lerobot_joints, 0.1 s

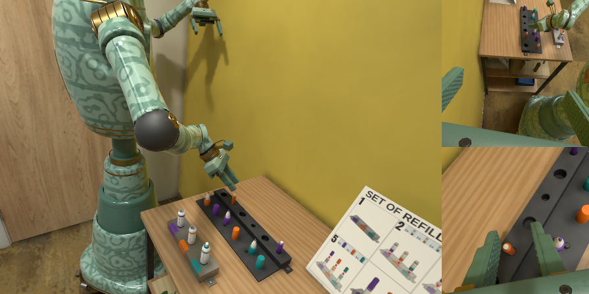R joints 29 56 -78 115 21 -92 -46, 386 -328 131, 62 -33 -71, -47 -88 0, 34. L joints 54 71 -20 119 -87 98 -61, 362 243 564, 16 -75 -64, -98 -18 -3, 110. Torso joints 495. Base. Camera 121 -985 636, 26 85 -46, 97 -23 12
{"right_j1.pos": 28.9, "right_j2.pos": 56.3, "right_j3.pos": -77.8, "right_j4.pos": 114.7, "right_j5.pos": 20.9, "right_j6.pos": -91.6, "right_j7.pos": -45.9, "right_grip.pos": 31, "left_j1.pos": 54.0, "left_j2.pos": 71.4, "left_j3.pos": -20.0, "left_j4.pos": 118.6, "left_j5.pos": -86.9, "left_j6.pos": 98.3, "left_j7.pos": -61.4, "left_grip.pos": 100, "t1.pos": 495.0, "forward.pos": 0.0, "left.pos": 0.0, "turn_left.pos": 0.0}

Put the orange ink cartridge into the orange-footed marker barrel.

{"right_j1.pos": 30.0, "right_j2.pos": 54.4, "right_j3.pos": -78.5, "right_j4.pos": 113.8, "right_j5.pos": 19.8, "right_j6.pos": -90.1, "right_j7.pos": -48.5, "right_grip.pos": 31, "left_j1.pos": 54.0, "left_j2.pos": 71.4, "left_j3.pos": -20.0, "left_j4.pos": 118.7, "left_j5.pos": -86.8, "left_j6.pos": 98.2, "left_j7.pos": -61.3, "left_grip.pos": 100, "t1.pos": 495.0, "forward.pos": 0.0, "left.pos": 0.0, "turn_left.pos": 0.0}
